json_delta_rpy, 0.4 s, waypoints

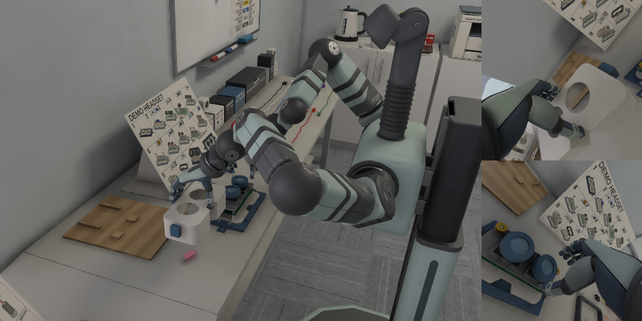R 451 2 108, 1 -6 -100, 99 -16 2, 61, tips 12 4 104, 18 76 105, 4 78 105, -11 74 103. L 468 275 164, 2 2 -100, -100 0 -2, 75, tips 12 4 104, 17 -84 106, 3 -83 105, -11 -83 103. Base. Camera 46 1076 752, 31 -83 -47, -93 -37 3

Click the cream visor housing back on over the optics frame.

{"right": {"position": {"x": -0.1, "y": -96.2, "z": 7.0}, "rotation": {"roll": 0.1, "pitch": 0.2, "yaw": 0.1}, "grip": 0.93, "thumb": {"thumb_x": 0.6, "thumb_y": -8.5, "thumb_z": 0.0}, "index": {"index_x": -0.5, "index_y": 6.9, "index_z": 0.0}, "middle": {"middle_x": -0.7, "middle_y": 7.4, "middle_z": 0.0}, "ring": {"ring_x": 0.0, "ring_y": 10.3, "ring_z": -0.3}}, "left": {"position": {"x": -3.8, "y": -104.0, "z": 4.2}, "rotation": {"roll": -0.5, "pitch": -0.1, "yaw": 0.7}, "grip": 0.75, "thumb": {"thumb_x": -1.0, "thumb_y": -11.2, "thumb_z": 1.1}, "index": {"index_x": 0.2, "index_y": 4.0, "index_z": 0.9}, "middle": {"middle_x": 0.0, "middle_y": 4.7, "middle_z": 0.1}, "ring": {"ring_x": 0.3, "ring_y": 2.3, "ring_z": -0.2}}, "base": {"forward": 0.5, "left": 0.7, "turn_left": 0.0}}
